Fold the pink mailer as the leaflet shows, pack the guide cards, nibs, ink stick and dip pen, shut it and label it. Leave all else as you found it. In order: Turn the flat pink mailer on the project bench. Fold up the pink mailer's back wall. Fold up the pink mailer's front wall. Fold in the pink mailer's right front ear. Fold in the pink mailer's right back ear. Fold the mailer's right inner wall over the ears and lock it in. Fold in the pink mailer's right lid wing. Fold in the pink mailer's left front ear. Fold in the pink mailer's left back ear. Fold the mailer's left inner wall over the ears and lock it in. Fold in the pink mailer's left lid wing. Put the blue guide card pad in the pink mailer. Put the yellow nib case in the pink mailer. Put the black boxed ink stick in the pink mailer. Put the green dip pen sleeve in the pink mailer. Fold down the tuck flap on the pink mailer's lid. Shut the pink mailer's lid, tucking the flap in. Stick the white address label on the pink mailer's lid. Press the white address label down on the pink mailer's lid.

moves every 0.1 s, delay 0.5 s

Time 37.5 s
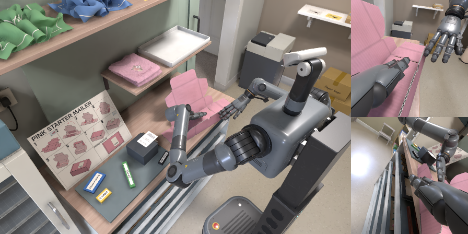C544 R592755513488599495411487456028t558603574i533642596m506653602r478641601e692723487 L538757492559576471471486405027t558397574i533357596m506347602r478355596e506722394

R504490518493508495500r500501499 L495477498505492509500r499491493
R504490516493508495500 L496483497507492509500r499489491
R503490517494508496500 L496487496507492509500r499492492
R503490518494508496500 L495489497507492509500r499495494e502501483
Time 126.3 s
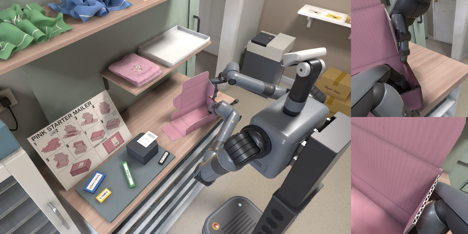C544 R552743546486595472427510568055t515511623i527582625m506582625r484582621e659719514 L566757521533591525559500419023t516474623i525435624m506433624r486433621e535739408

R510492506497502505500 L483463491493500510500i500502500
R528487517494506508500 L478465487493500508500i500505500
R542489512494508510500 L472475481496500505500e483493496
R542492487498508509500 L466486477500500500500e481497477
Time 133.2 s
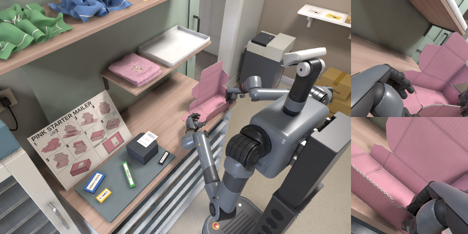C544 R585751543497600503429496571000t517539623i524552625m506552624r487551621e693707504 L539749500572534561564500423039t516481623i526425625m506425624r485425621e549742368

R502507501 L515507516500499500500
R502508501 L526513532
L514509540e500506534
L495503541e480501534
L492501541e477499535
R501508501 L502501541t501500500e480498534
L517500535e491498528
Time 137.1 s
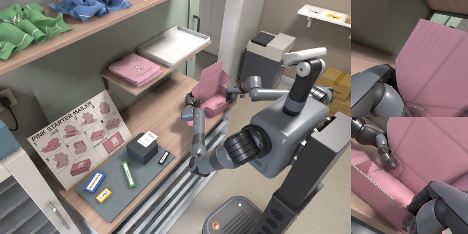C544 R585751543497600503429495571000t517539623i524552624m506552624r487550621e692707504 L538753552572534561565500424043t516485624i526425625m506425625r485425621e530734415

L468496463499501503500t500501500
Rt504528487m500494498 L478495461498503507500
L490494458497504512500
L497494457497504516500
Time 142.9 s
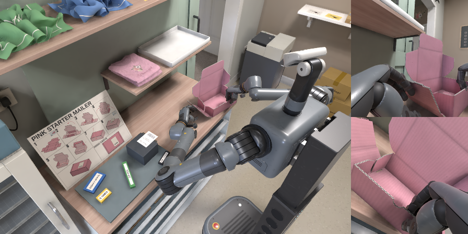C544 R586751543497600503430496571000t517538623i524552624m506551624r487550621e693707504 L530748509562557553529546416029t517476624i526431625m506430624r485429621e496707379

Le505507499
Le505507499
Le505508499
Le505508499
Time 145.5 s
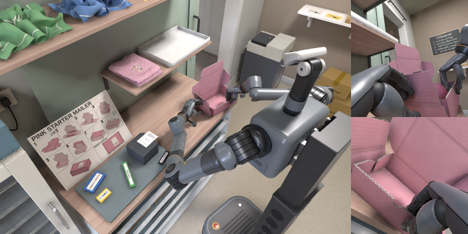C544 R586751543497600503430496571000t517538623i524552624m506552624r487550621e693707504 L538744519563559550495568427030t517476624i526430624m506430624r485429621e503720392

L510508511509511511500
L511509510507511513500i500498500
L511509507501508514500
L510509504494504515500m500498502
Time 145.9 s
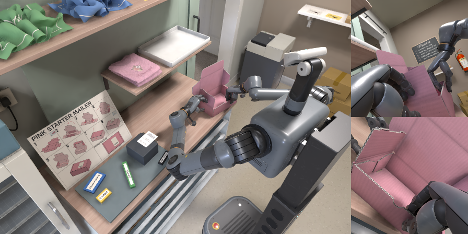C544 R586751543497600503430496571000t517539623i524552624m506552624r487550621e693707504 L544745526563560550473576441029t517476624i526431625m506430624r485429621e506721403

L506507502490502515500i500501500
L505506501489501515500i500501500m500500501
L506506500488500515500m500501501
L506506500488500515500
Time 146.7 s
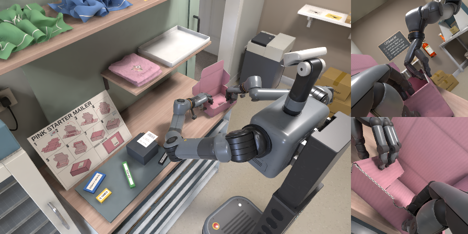C544 R586751543497600503430496571000t516538623i524552624m506552624r487550621e693707504 L550750530544582536435557449030t517477624i526430625m506429625r485429621e502709418

L504505500492500510500t500499499i500501499
L501502500496500504500
hold
Li500501500m500501499
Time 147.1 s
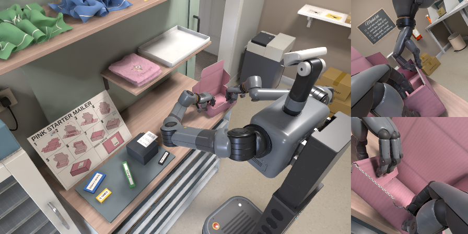C544 R586751543497600503430496571000t516539623i524552624m506552624r487550621e693707504 L552752530525595520426532441030t517477624i526430625m506430625r485429621e498695426

L500501500i500499500m500502499r500501500
R500506498500500501500 L502503498496500504500t501491499i500504500m500504499r501506500
R500506497502500502500 L503506496492500510500t502480495i499510498m500507498
R500506497502500502500 L502506496492500511500t503471491i499515496m500510497
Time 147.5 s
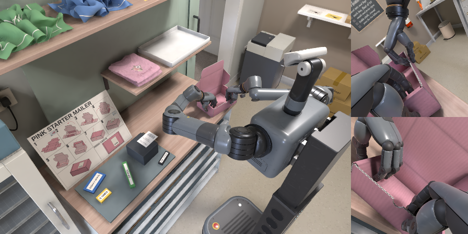C544 R586751543497600503430496571000t517538623i524552624m506552624r487550621e693707504 L553754529513599511423517439030t516477623i526430624m506430625r485429621e499684433

R500506497 L502504498494500507500i499513496
L502503499t505476491i499512496m500508498r500503500
L500503498500500499500t505475491i499513496m500509498r500505499
L499503497503500496500
L499503497505500493500r500505498
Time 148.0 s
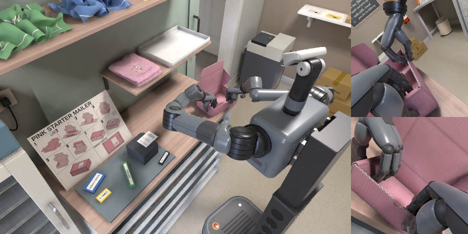C544 R586751543496600505430493571000t517538623i524552624m506552624r487550621e693707503 L553755528506600505422508438023t516472623i525433624m506433624r486434621e500680436

L498503497506501491500
L497503497506501491500
R500506499 L497503497507500490500
L497503498507500490500
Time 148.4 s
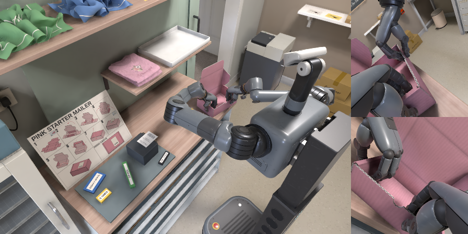C544 R586751543495600506430492571000t517539623i524552624m506552624r487550621e694707502 L553755527501600501422501438017t516469622i525436623m506435624r486436621e502676439

L498503498506500491500
L498503498505500493500t505479492i499515495m500510495
L498503499504499495500
Lt504481493m500511495
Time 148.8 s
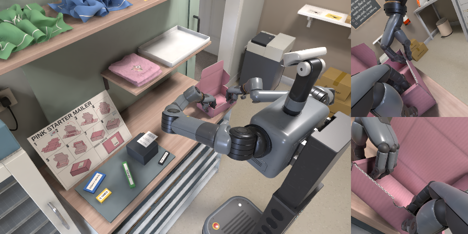C544 R586751543495600506430492571000t517539623i524552624m506552624r487550621e694707502 L552755526512599509422515439015t516467622i525435624m506435624r486436621e498684432

hold
hold
L502504502496499505500
L504505503491498511500
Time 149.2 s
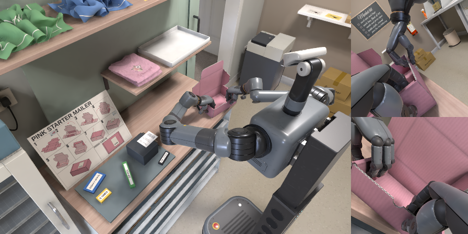C544 R585751543495600506430492571000t517539623i524552624m506552624r487550621e694707502 L552755526523596518425529441014t516465621i525434624m506435625r486435621e497693425

L505508504489498514500
L504510504489499513500
L502509502496500504500
L499509500504500494500t504476491i499511496m500506498r500502500
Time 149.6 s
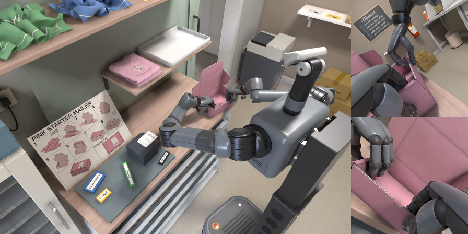C544 R585751542495600506430492571000t517539623i524552624m506552624r487550621e694707502 L552755526525595520426531441013t516465621i525434624m506435625r486435621e497694424

L497508498508500489500
L496508498509500487500
L496508498509500487500t504478492i499512496m500508497r500505499
L496507498510500487500
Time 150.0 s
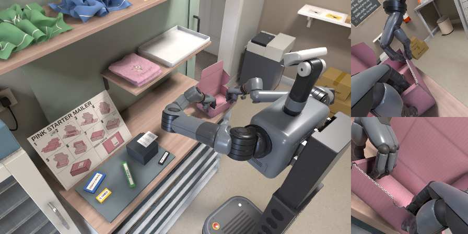C544 R586751542495600506430492571000t517539623i524552624m506552624r487550621e694707502 L552755526507600506423509437014t516468622i525437623m506437623r486438620e499680435

L496507498507499491500t504481493i499515495m500510496r501507498
L497506499504499494500
L498506500t504483494i499516494m500511495r501509497
hold
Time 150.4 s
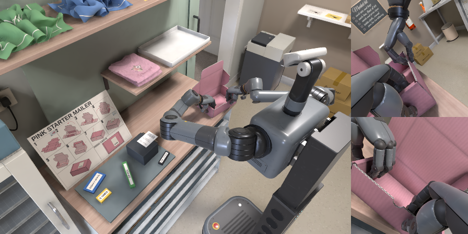C544 R586751542495600506430492571000t517539623i524552624m506552624r487550621e694707502 L552755526519597516425525439013t516466621i525436623m506436624r486436621e497689427

hold
L499503500
L499500500
Rt504527488m500496499r500494497 L499499500502499497500
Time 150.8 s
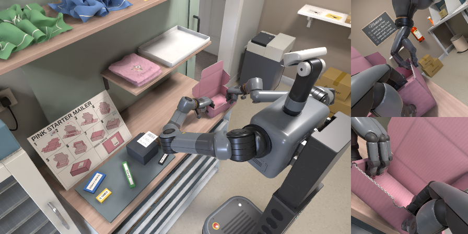C544 R586751542494600506430492571000t517539623i524552624m506552624r487550621e694707502 L551756525531591526429540442012t516463620i525434624m506434625r486434622e497700420

L498498500503499496500
L498497500503499495500
L498497500503499496500t503484495r501509497
L498497501503500497500
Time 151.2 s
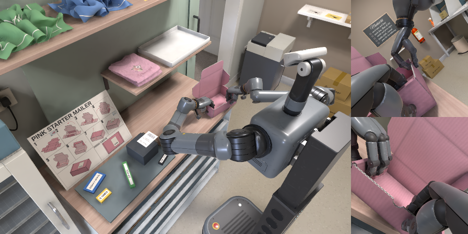C544 R586751542494600506430492571000t517539623i524552624m506552624r487550621e694707502 L551756525531591526429541443012t516463620i525434624m506435625r486435622e497700420

hold
hold
hold
hold
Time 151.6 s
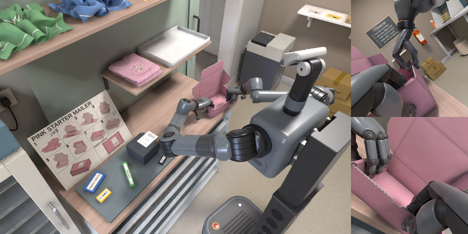C544 R585751542494600506430492571000t517538623i524552624m506552625r487550621e694707502 L551755525535589528431545443010t516463620i525436624m506436624r486436622e498703418

hold
L499498501t504482494i499514495m500510496r501507497
hold
hold
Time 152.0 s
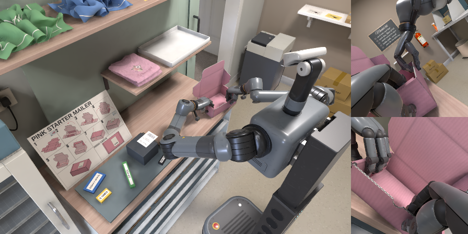C544 R585751542494600506430492571000t517538623i524552624m506552625r487550621e694707502 L551755525536588530432547445008t516462620i525438623m506438624r486437621e498704417

hold
R501503500
R499500499 L498499499
R492500492 L491499492499500501500
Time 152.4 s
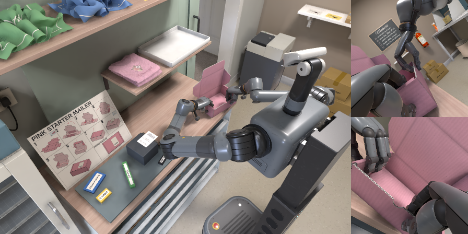C544 R585751542494600506430492571000t517538623i524552624m506552625r487550621e694707502 L551755525536588530432547444005t515462621i525440623m506440623r486439621e498704417

R484500483 L484499484497500503500
R481500479 L480499480497500503500
R480500479 L480499480497500503500
R480500480 L480500481497500504500
R481500480500501500500 L480500482497500504500
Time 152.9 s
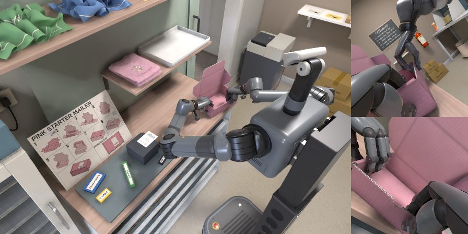C544 R585751542495600506430492571000t517538623i524552624m506552625r487550621e694707502 L551754525536588530432547444005t515462621i525441623m506440623r486439621e498704417

R481500479e480513504 L481500481496501504500
R480500479 L480500481496501504500t505480492i499513495m500510496
R480500480 L480499481497500504500
R481500480 L481500481497500504500
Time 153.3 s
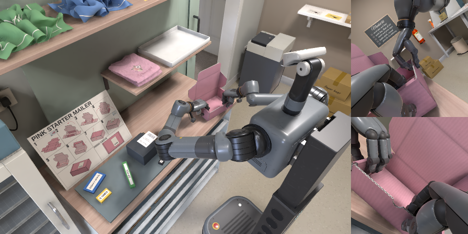C544 R578751534495600506430492571000t517538623i524552624m506552625r487550621e687714503 L543754517532591526429541442005t516462621i525441623m506441623r486439620e493698411

R481500479 L481500481497501505500
R482500481500501500500 L482500483497501504500
R489503489 L489501490498500502500t504478491
R497505496m500495498r500495498 L496502497
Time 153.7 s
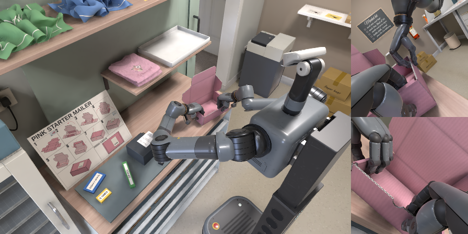C544 R570751526495600506431492572000t517538623i524552624m506552625r487550621e678720504 L535754509526594521426533442004t516462621i525441623m506441623r486440620e490692405

R501505500
hold
hold
R501505500
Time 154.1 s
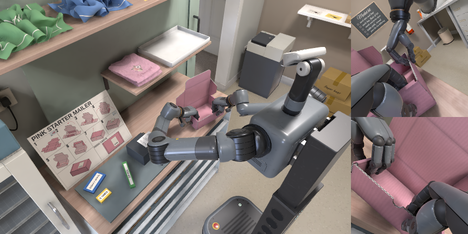C544 R562751517495600506431492572000t517538623i524552624m506552625r487550621e668726504 L527754501520597516423525441004t516463622i525442623m506442623r486441620e487687399

Rt503525489i498482491m500496498 L500501501499500500500t504479492i499511496m500508497r500503499
Rt503522492i499484493m500497499r500496498 L500501502493500497500t504483494i499509497m500507498
Rt502519493i499486494m500498499 L499502503487500493500t504485495i499508498m500506498
Rt502517494i499487495 L499504503485501492500t503487496i500507498r500502499
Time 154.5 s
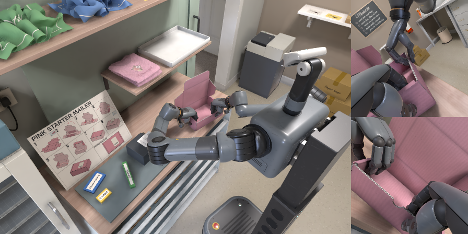C544 R560751515495600506432492573000t517538623i524552624m506552625r487550621e667726503 L525755499519597515423524441004t516463622i525442623m506442623r486441620e487687398

Rt502516494i499487495m500498499r500496498 L499504503485501492500t503487496i500506498m500505498
Rt502515495i499488495 L499505503484501492500t503488496i500505498r500501500
Rt501514495 L499506503484501492500m500504499
Ri499489495m500498499r500496498 L499507503484501492500t503489497
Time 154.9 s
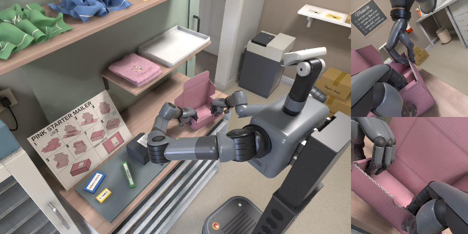C544 R560751515495600506432492573000t517538623i524552624m506552625r487550621e667726503 L525755499521597511424523440004t516463622i525442623m506442623r486441620e487686400

Rt501514495 L500507502484500493500
Rt501513495r500497498 L501508501485500493500t502490497i500505498
L501511500487501493500
L502514499489501494500r500501500
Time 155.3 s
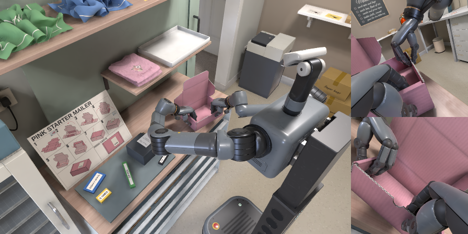C544 R560751515495600506432492573000t517539623i524553625m506552625r487551621e667726503 L525755500531595492425519437004t516464622i524442623m506443623r486442619e490687411

Rr500497499 L504515497491501495500t501489496m500503499r500500501
L504514497493501497500
hold
Li500505499r500502499
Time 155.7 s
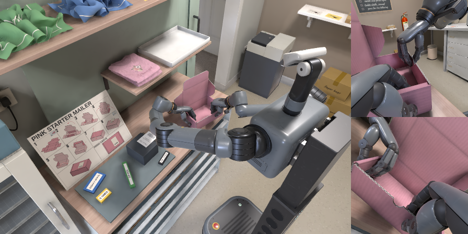C544 R560751515495600506432492573000t517538623i524553625m506553625r487551621e667726503 L524756500543585469426513433004t517463622i525442623m506442623r486441620e494690421

hold
Rt502516495i499487495m500497499 Lt501492498i500504499m500503499r500501500
Rt503525489i499482491m500494497r500495498 L503511497498501501500t500497499i500501499m500501499
Rt503526488i498481491 L502508497500502502500t500501500i500499500m500499500r500499500
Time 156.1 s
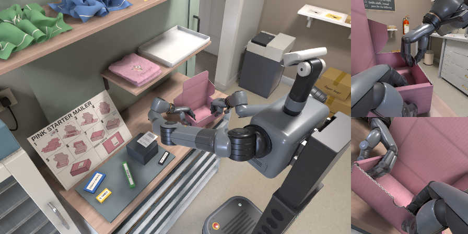C544 R560751515495600507432492573000t517538623i524553625m506553625r487551621e667726503 L524756500550578462428513432004t517463622i525442623m506442624r486441621e497693426

Rt503527488i498480491m500493497r500495497 L502503498503502504500t500502500i500499500m500499500r500498500
L502498499505501506500t500502500i500499500m500498500r500498500
L503493499508501508500t500503500i500498500m500498500r500497500
L503489499511501510500t499506501i501494500m500493500r499493500
Rm500495498r500497499 L502484500511501511500t499509501i501492500m500492500r499492500
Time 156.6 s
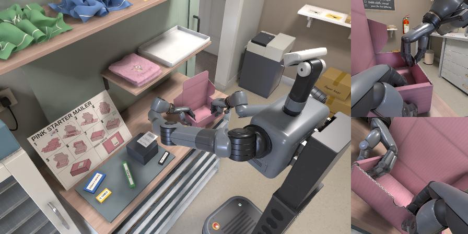C544 R560751515495600507432491573000t517539623i524553625m506553625r487551621e667726503 L524756500549578462427513432004t518463622i525441624m506442624r486441621e497692425

L500481501510501512500t499508502i501494501m500493501
L500479502510501512500t500506501i500496501
L500479501509501512500
L498480501509501512500t500502500
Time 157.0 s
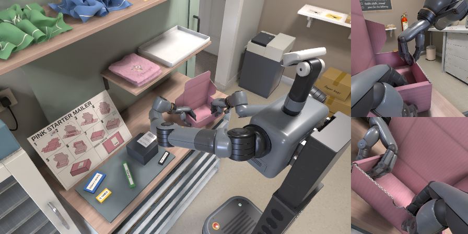C544 R560751515495600506432492573000t517538623i524552625m506551625r487550620e667727503 L524756500542586470426513434010t518465622i525439624m506439624r486438621e493689420

L494483501508500512500
L486489501507498512500
L481494502507496511500
L487498501504497507500
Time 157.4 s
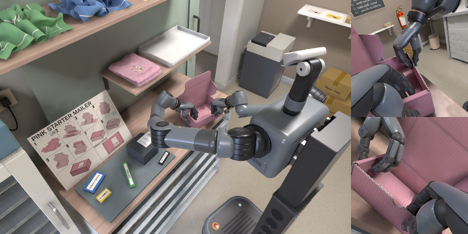C544 R560751515494600506432492573000t517539623i524552625m506552625r487550620e667726503 L524748500525596484423509437027t517474624i526431625m506431625r485430621e489680413

hold
hold
L500501501
hold
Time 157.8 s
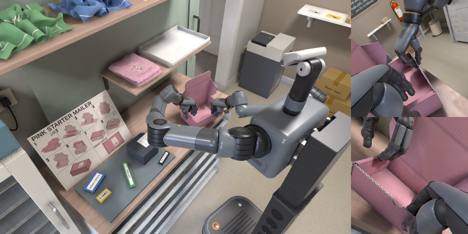C544 R560751515494600506432492573000t517539623i524552625m506552625r487550620e667726503 L521741501506600496422502437029t517476624i526430625m506430625r485430621e487672407

L500505503500501500500
L500508504500502500500
L499511503500502500500
L499511501
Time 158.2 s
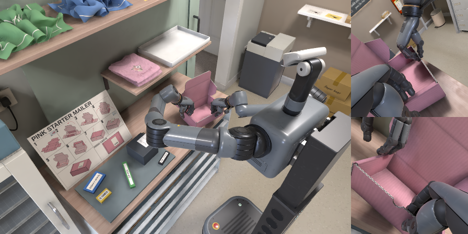C544 R560751515494600506432492573000t517539623i524552625m506552625r487550620e667726503 L517740501499600500424499435029t517476624i526430625m506430625r485430621e486670405

Rt504527488i498480490m500493497 L500509499
Lm500498501
Li500498500m500497501
hold
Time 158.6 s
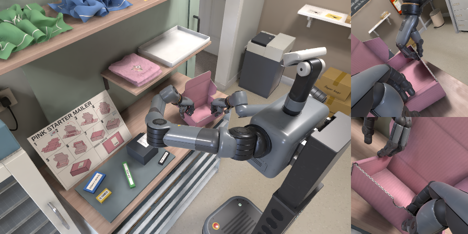C544 R560751515494600506432492573000t517539623i524553625m506552625r487550621e667726503 L517742502500600500423499436029t517476624i526430625m506431625r485430621e487671407

Lm500496502
L499509498i500498501
L499512498i500497501m500495502
L499514498
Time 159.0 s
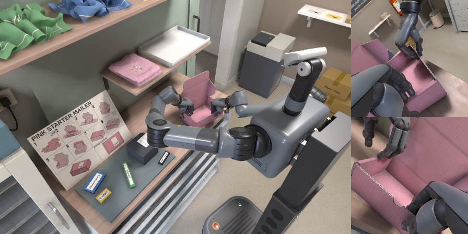C544 R560751515494600506432491573000t517539623i524553625m506552625r487550621e667726503 L517743503500600501423500437027t517476624i525431624m506432624r485430621e487672407

L498516498i500497501
Lm500494503
Li500497502
Lm500494504
Li500496501m500493504
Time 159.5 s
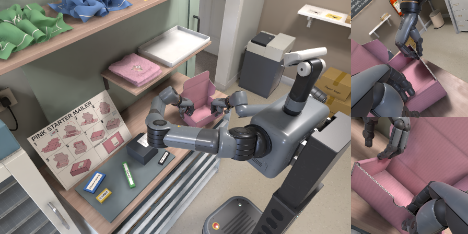C544 R560751515494600507432491573000t517539623i524553625m506552625r487550621e667726503 L517744503500600501422501437028t517476624i526431624m506432623r485430621e487673407

Lm500493504
L498507498497499501500
L497489496496496499500m500493504
L496478495496493497500i500499500m500493504
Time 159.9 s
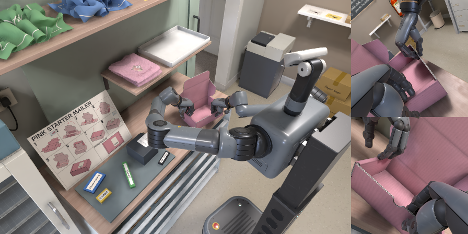C544 R560751515494600507432491573000t517539623i524553625m506552625r487550621e667726503 L517744503501600502422502437028t517476624i526431625m506431623r485430621e487673407

L494478495496488495500i500502500m500501500
L492489493495485494500m500505498
L491496492495484493500m500505497
L491499493495484493500m500503498
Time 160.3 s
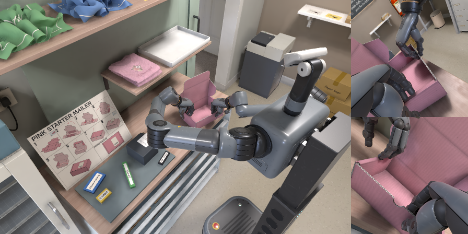C544 R560751515494600506432492573000t517539623i524553625m506552625r487550621e667727503 L517743502501600501423501436031t517476624i526428625m506429625r485430621e487673407

L492499493495485493500
Rt503527488m500494496r500498499 L491499492496485493500
L491500493496484492500
L491500494496484492500
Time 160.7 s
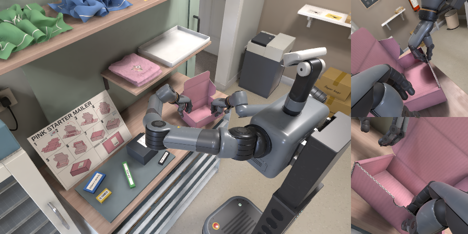C544 R560751515495600506432492573000t517539624i524553625m506551625r487550620e667727503 L514736499510599495437502422031t517476624i526429625m506428626r485430621e486668402

L490500496497485492500
L490501497497485491500
L490501499498485491500
L490501501499485491500
